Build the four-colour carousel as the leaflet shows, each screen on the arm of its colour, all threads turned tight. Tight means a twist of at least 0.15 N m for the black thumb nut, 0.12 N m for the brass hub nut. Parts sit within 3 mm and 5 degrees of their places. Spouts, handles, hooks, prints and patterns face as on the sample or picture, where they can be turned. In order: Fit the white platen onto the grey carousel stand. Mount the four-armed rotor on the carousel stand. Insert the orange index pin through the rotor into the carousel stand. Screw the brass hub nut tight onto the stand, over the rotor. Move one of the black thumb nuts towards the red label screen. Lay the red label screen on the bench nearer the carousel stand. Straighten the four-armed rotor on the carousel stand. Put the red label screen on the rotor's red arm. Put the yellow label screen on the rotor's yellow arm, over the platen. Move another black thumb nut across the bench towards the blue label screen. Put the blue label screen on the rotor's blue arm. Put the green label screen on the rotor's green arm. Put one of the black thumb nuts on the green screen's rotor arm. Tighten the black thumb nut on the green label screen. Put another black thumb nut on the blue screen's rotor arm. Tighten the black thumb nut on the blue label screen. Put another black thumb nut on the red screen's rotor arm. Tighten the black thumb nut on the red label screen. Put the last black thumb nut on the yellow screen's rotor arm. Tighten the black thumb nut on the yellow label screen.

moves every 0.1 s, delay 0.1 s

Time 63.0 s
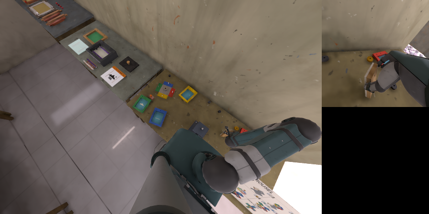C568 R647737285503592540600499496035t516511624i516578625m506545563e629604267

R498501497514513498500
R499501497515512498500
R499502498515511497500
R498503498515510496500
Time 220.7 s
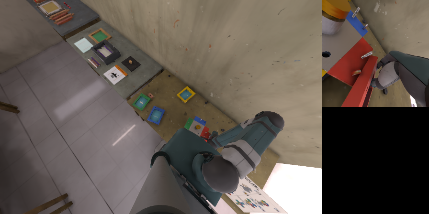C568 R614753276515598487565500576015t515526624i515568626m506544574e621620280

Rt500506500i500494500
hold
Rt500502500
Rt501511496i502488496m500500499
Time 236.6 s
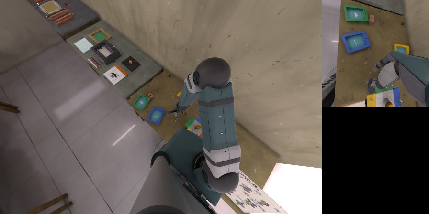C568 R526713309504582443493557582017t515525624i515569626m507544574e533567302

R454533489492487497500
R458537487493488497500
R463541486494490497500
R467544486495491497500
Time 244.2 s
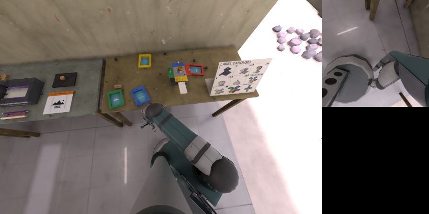C568 R484762292543562434474578556017t515525624i515569626m507544574e492622292

R500516500e500516500
R500518500e500518500
R500519500e500519500
R500519500e500519500
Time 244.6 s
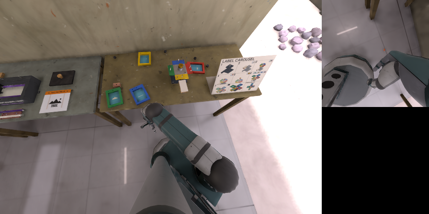C568 R484762292543562434474578556017t515525624i515569626m507544574e492623292

R500519500e500519500
R501519499e500519500
R501517499e500517500
R500515500e500515500
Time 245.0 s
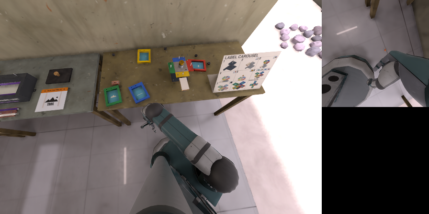C568 R484762292543562434474578556017t515525624i515569626m507544574e493622292

R500516500e500516500
R500517500e500517500
R500517500e500517500
R500517500e500517500
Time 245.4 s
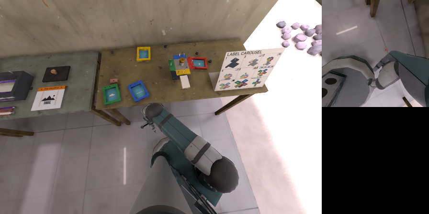C568 R484762292543562434474578556017t515525624i515569626m507544574e493622292

R500517500e500517500
R500517500e500517500
R500517500e500517500
R500517500e500517500
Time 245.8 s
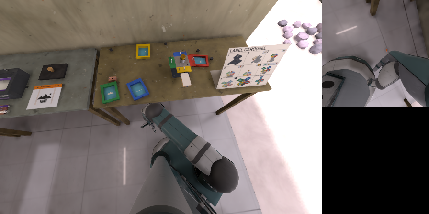C568 R484762292543562434474578556017t515525624i515569626m507544574e493622292

R500517500e500517500
R500517500e500517500
R500518500e500518500
R500518500e500518500
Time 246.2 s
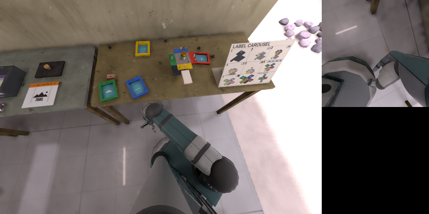C568 R484762292543562434474578556017t515525624i515569626m507544574e492622292

R500517500e500517500
R500515500e500515500
R500513500e500513501
R500510500e499509501
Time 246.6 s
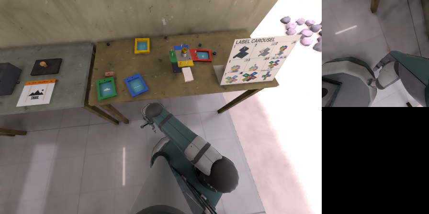C568 R484762292543562434474578556017t515525624i515569626m507544574e492622292

R500506499
hold
hold
R501501500
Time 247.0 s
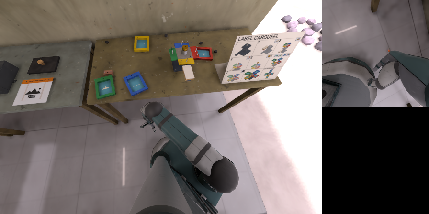C568 R484760292543562434474578556017t515525624i515569626m507544574e492620292

hold
hold
R501500504502503501500t500498500i500502500
R502499509504506503500
R504497514506508505500
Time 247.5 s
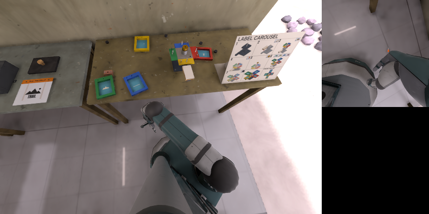C568 R484760293540564434474577559018t515524624i515570626m507544574e493620292

R505497517508510506500
R505497518509512507500
R505496520510513507500
R505496520510513507500
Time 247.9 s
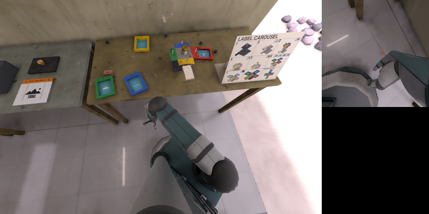C568 R486759301524574438478567571020t515523624i515571626m507544574e497616296

R505497521510513508500
R506497521510513508500
R506497521510513508500
R506497520510512508500
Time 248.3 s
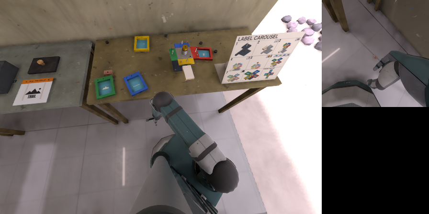C568 R487758310503585447487553584020t515523624i515571626m507544574e502612301

R507497520510512508500
R506497521510512509500
R507498522510512509500
R507498522510512509500
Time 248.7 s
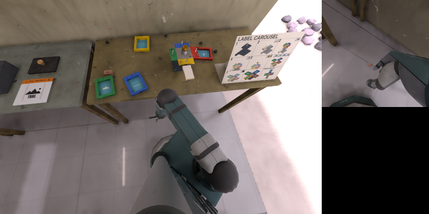C568 R489757321481591463498537593020t515523624i515571626m507544574e508611305

R507498521510512509500
R506498521511512510500
R506498522511511510500
R506498522511511510500
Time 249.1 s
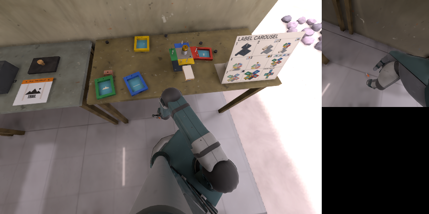C568 R490756331463591482511523597020t515523624i515571626m507544574e512614307

R506498522510511510500
R506498522510511511500
R507498522511510511500
R506499523511509511500
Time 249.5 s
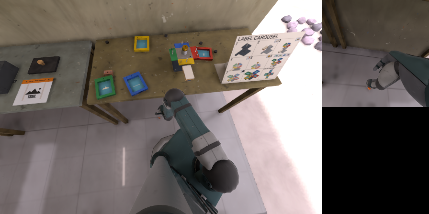C568 R492755340450586500522513597020t515523624i515571626m507544574e516618308

R506499522510509511500
R506499519509508510500
R505499516508506508500
R504499513506504506500
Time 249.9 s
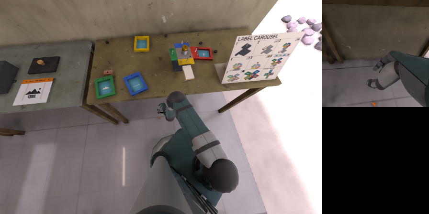C568 R493754349439577518533503594020t515523624i515571626m507544574e519625309

R503500509505503505500
R502500505503502503500
hold
hold
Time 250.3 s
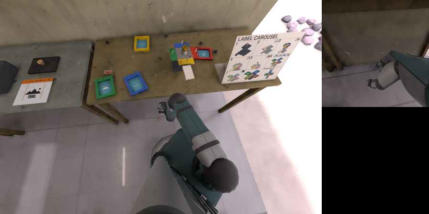C568 R494753353435572525536500593020t515523624i515571626m507544574e521630309

hold
R500501499
R500503499
R500506500e500506500
R500510500e500509500
R500513500e500512500
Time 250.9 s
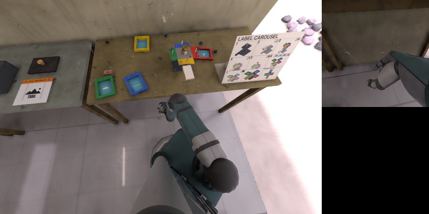C568 R494754353435572525536500593020t515523624i515571626m507544574e521631309

R500515500e500515500
R500518500e500518500
R500521500e500521500
R500524500e500525499
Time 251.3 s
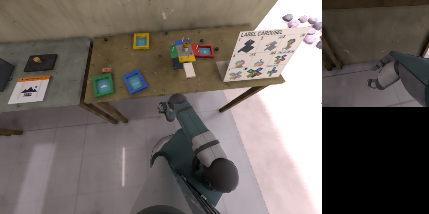C568 R494754353435572525536500593020t515523624i515571626m507544574e521630309

R500523500e500523499
R500520500e500520500
R500520500e500520500
R500520500e500520500
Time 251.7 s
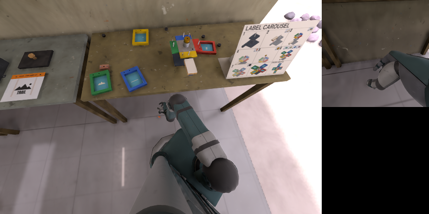C568 R494755353435572525536500593020t515523624i515571626m507544574e521632309

R500520500e500520500
R500520500e500520500
R500519500e500519500
R500519500e500518500
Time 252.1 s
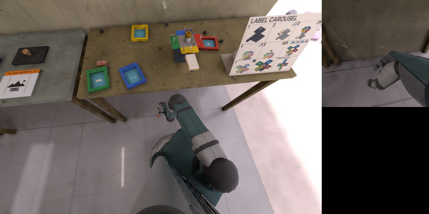C568 R494755353435572525536500593020t515523624i515571626m507544574e521632309

R500518500e500518500
R501518500e500518500
R501519500e500519500
R500520500e500520500
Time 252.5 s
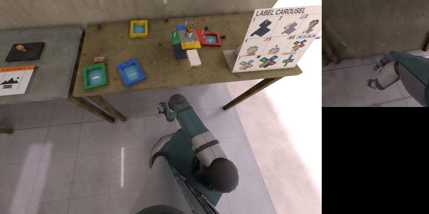C568 R494755353435572525536500593020t515523624i515571626m507544574e522632309

R500519500e500519500
R500517500e500517500
R500516499e500516500
R500516499e500516500
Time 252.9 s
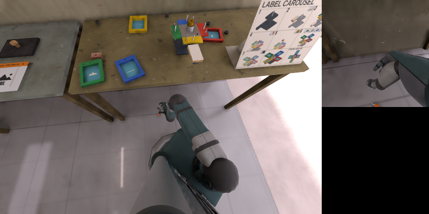C568 R494755353435572525536500593020t515523624i515571626m507544574e522632309

R500518500e500518500
R500519500e500519500
R500518500e500518501
R500519500e500520501
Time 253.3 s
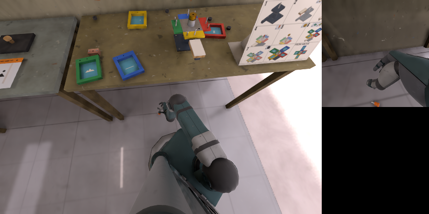C568 R494756353435572525536500593020t515523624i515571626m507544574e522632308

R500522500e500522500
R500522500e500522500
R500522500e500522500
R500522500e500522500
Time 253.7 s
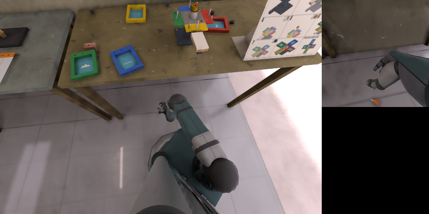C568 R494755353435572525536500593020t515523624i515571626m507544574e521633309

R500522500e500522500
R500522500e500522500
R500522500e500522500
R500521500e500521500
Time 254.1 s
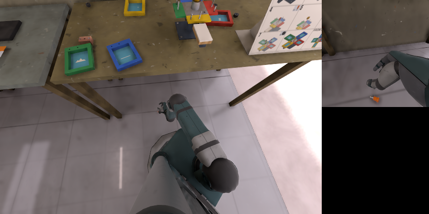C568 R494755353435572525536500593020t515523624i515571626m507544574e521631309

R500521500e500521500
R500521500e500521500
R500521500e500521500
R500520500e500520500
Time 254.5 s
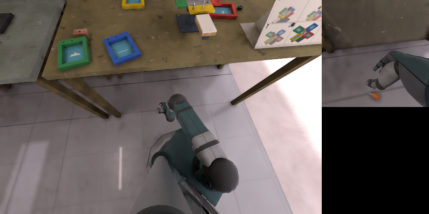C568 R494755353435572525536500593020t515523624i515571626m507544574e521631309

R500520500e500520500
R500520500e500520500
R500520500e500520500
R500520500e500520500
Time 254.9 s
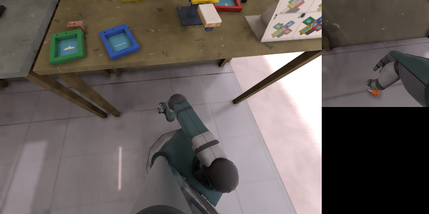C568 R494755353435572525536500593020t515523624i515571626m507544574e521631309

R500519500e500519500
R500518500e500518501
R500515500e500515501
R500512500e500511501
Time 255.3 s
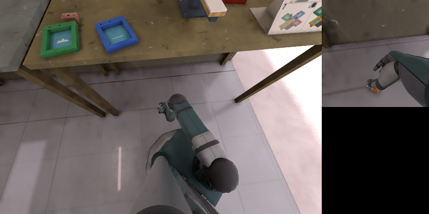C568 R494755353435572525536500593020t515523624i515571626m507544574e521631309

R500508500e500508501
R500505500
hold
hold
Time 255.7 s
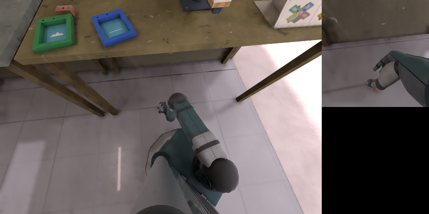C568 R494753353435572525536500593020t515523624i515571626m507544574e521629309

hold
hold
R500502500
R500507500e500507500
R500515500e500515500
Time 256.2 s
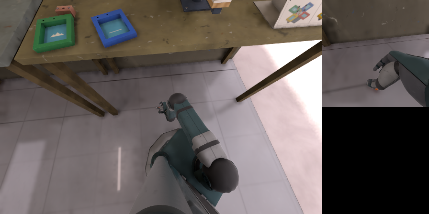C568 R494754353435572525536500593020t515523624i515571626m507544574e521630309

R501521499e500521500
R500522500e500522500
R500519500e500519500
R500511500e500511500
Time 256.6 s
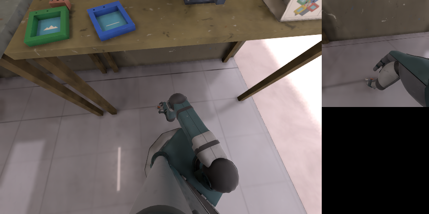C568 R494754353435572525536500593020t515523624i515571626m507544574e521630309

hold
hold
hold
hold
hold
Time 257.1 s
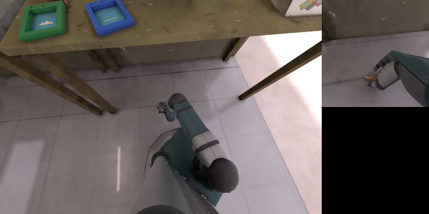C568 R494754353435572525536500593020t515523624i515571626m507544574e521630309

hold
R500501500
R500502500e500502500
R500502500
R500503500e500503501
R500503500
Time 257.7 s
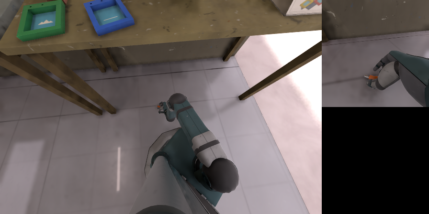C568 R494754353435572525536500593020t515523624i515571626m507544574e521630309

R500504500
R500504501e500504500
R500506500
R500505500
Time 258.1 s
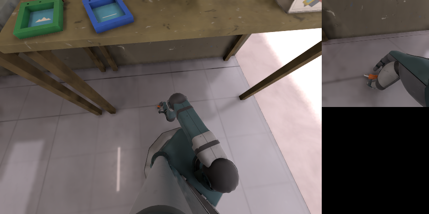C568 R494754353435572525536500593020t515523624i515571626m507544574e521629309

R500504500e500504500
R500505499
R500504500e500504500
R500503500
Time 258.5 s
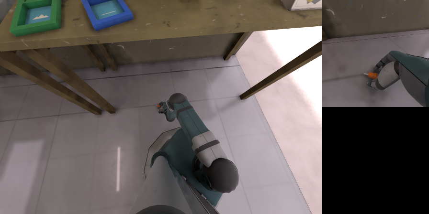C568 R494754353435572525536500593020t515523624i515571626m507544574e521630309

R500503500e500503500
hold
hold
Rt500499500
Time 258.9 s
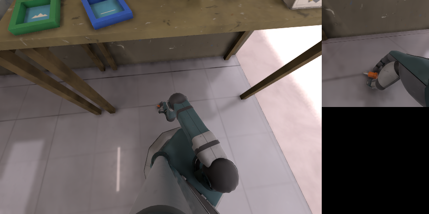C568 R494754353435572525536500593020t515523624i515571626m507544574e521630309

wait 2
R501501501500501502500
R502501501501502503500t500504501i500494500
Rt500504500
Rt500505500i500494500
R500500501t499506500i500493500
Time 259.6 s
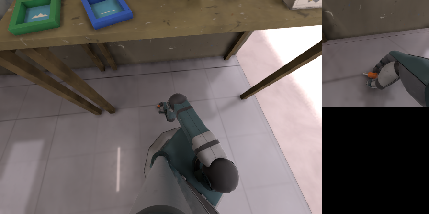C568 R494754353434570527538500593017t516524625i515568626m507544574e522631309

Ri501493500
Rt500505500i501492500
Rt500506499i501492499
Rt500507499i501493499
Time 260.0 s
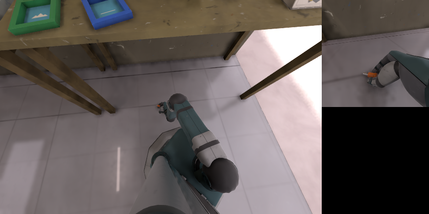C568 R494754353434570527538500593009t516528625i516560626m507544574e522631309

Rt499502499i500497499
Rt500509498i501491497m500500499
Rt501515495i503484494m500500497
Rt502520493i504481492
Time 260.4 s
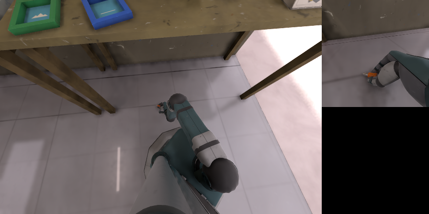C568 R494754353434570527538500593006t516530625i516557626m507544574e522631309

Rm500500497
Rt501516495i501483493m500500497
Rt502513497i498486495m500500497
Rm500500497
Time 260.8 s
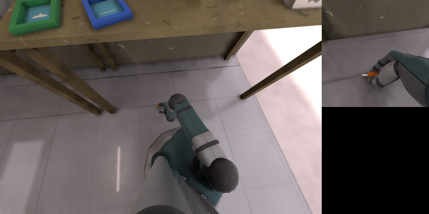C568 R494754354434570527538500593003t515532624i520556626m507544570e522631309

Rt503513496i501486495m500500497
R500499500m500500497
R500492500
R500484500t502510497i502489496m500500497
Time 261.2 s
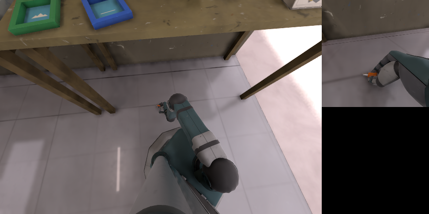C568 R494754353434570527538500593004t515532624i516557626m507544566e522631309

R500482500t502509498i502490497
R500485500m500501498
R500491500i501491497
hold
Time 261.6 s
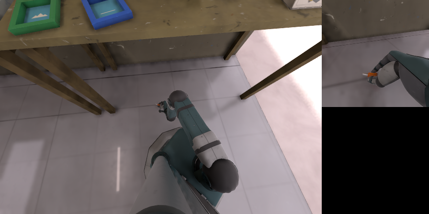C568 R495747353434570527538500592005t516531625i516557626m507544563e521624310

hold
hold
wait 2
R500498500
R500495500
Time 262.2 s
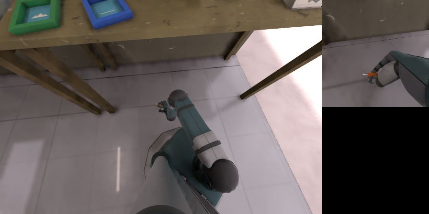C568 R494746353434570527538500593005t516531625i516557626m507545563e521623310

R500492500e500492500
R500489500e500489500
R500486500e500486500
R500483500e500483500
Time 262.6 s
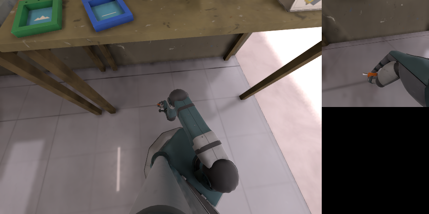C568 R494745354434570527538500593005t516531625i516557626m507545563e521622310

R500479500e500479500
R500477500e500477500
R500474500e500474500
R500474500e500474500
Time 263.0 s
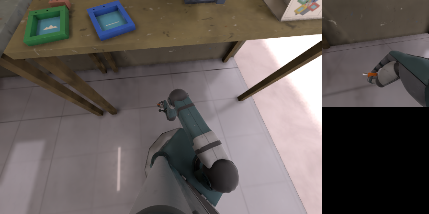C568 R494745354434570527538500593005t516531625i516557626m507545563e521622310

R500477499e500477500
R500479500e500479500
R500480500e500480500
R500479500t500509498e500480500
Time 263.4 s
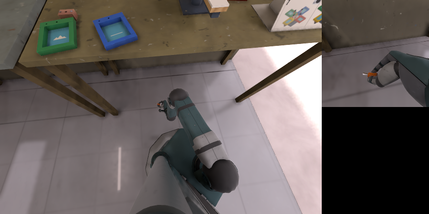C568 R494744353434570527538500593005t516531625i516557626m507545563e521621310

R500479500e500479500
R500480500e500480500
R500481500e500481500
R500481500e500481500
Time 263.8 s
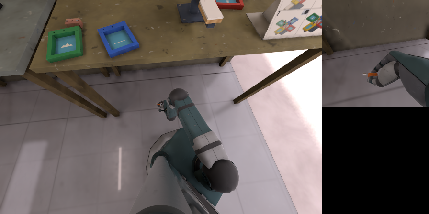C568 R495744353434570527538500593005t516531625i516557626m507545563e521620310

R500481500e500481500
R500481500e500481500
R500480500e500480500
R500480500e500480500
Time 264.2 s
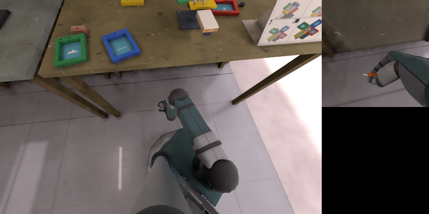C568 R494744353434570527538500592005t516531625i516557626m507545563e521620310

R500482500e500482500
R500484500e500484500
R500484500e500484500
R500483500e500484500
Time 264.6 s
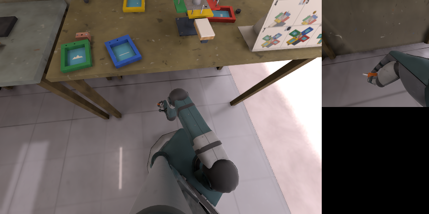C568 R495744353434570527538500593005t516531625i516557626m507545563e521621310

R500483500e500484500
R500484500e500484500
R500484500e500485500
R500484500e500484500
